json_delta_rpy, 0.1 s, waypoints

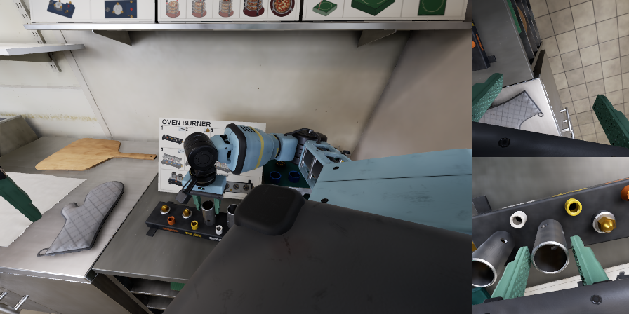R 381 -296 103, 0 1 -100, 92 40 0, 49. L 431 31 341, 0 0 -100, 0 100 0, 110. Base. Head -55 36. Camera 120 -72 537, 46 -66 -59, -82 -57 0

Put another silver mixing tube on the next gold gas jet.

{"right": {"position": {"x": 0.0, "y": -0.1, "z": 0.3}}, "left": {"position": {"x": 0.1, "y": -0.2, "z": 0.1}}, "base": {"forward": -0.1, "left": 0.0, "turn_left": 0.0}, "head": {"pan": 1.0, "tilt": 0.0}}
